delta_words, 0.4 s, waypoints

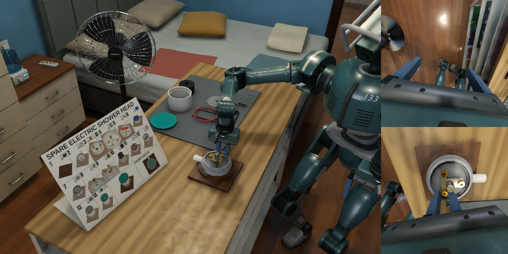R 122 913 1009, -1 100 0, -95 -1 31, 20. L 490 765 639, 0 100 0, -76 0 65, 110. Base. Camera 1802, 0 61 79, 100 0 0

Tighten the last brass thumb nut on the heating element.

R down 4 close 13 L left 1 cw 1 B500500500
